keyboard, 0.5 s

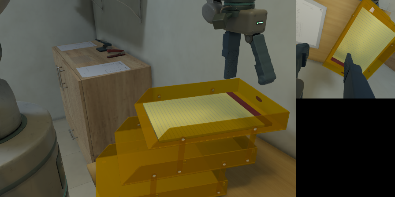R 191 213 581, 0 100 0, -46 0 89, 88. Camera 546, -2 42 91, 100 4 0

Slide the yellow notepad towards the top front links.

> a37 f10 w14 k9 q19 j2 x18
